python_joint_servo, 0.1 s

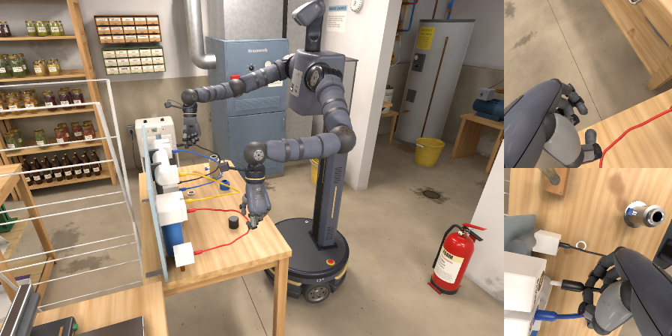R joints 71 -4 -64 45 68 -80 149, 657 111 249, 21 79 -58, -17 -55 -82, 0, tips 18 39 106, 19 54 108, 6 45 63, -10 43 56, -22 42 51. L joints 15 64 -9 78 49 -86 99, 472 610 181, 22 -34 -91, 19 -91 38, 13, tips 17 -27 107, 17 -67 108, 7 -43 74, -10 -40 66, -22 -39 59. Torso joints 791. Base. Camera 595 1389 766, -16 -88 -45, -98 19 -1
right.servo_j([1.244, -0.073, -1.124, 0.782, 1.188, -1.390, 2.592])
right.gripper.move(0.000)
right.move_thumb(0.018, 0.039, 0.106)
right.move_index(0.019, 0.054, 0.108)
right.move_middle(0.006, 0.045, 0.063)
right.move_ring(-0.010, 0.043, 0.056)
right.move_little(-0.022, 0.042, 0.051)
left.servo_j([0.267, 1.119, -0.153, 1.359, 0.849, -1.508, 1.728])
left.gripper.move(0.013)
left.move_thumb(0.017, -0.027, 0.107)
left.move_index(0.017, -0.067, 0.108)
left.move_middle(0.007, -0.043, 0.074)
left.move_ring(-0.010, -0.040, 0.066)
left.move_little(-0.022, -0.039, 0.059)
torso.move(0.791)
base.move(0.000, 0.000, 0.000)

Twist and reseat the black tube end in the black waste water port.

right.servo_j([1.263, -0.105, -1.118, 0.708, 1.202, -1.398, 2.558])
right.move_thumb(0.021, 0.060, 0.091)
right.move_index(0.024, 0.033, 0.092)
right.move_middle(0.006, 0.045, 0.062)
right.move_little(-0.021, 0.041, 0.051)
left.servo_j([0.267, 1.119, -0.153, 1.358, 0.849, -1.507, 1.727])
left.move_thumb(0.017, -0.027, 0.106)
left.move_middle(0.007, -0.044, 0.075)
left.move_little(-0.021, -0.039, 0.058)
